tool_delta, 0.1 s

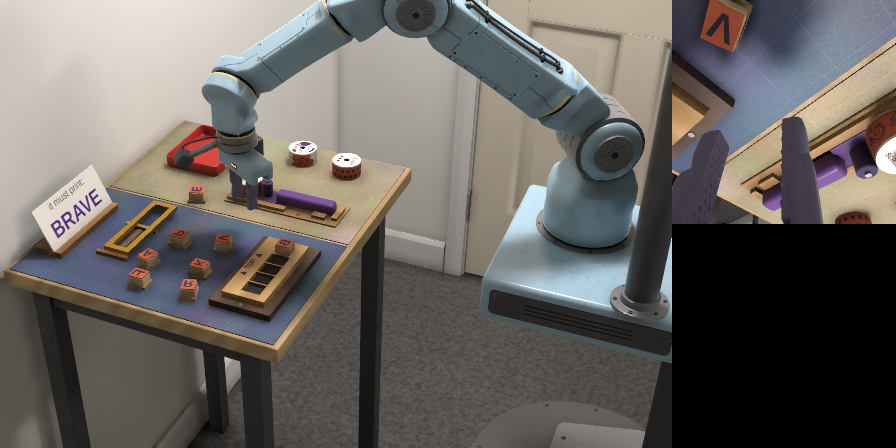R -162 910 1485, -1 100 0, -60 0 80, 35. Base. Camera 991, 0 55 84, 100 0 0

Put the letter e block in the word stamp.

R500553500500500530498 B500500500
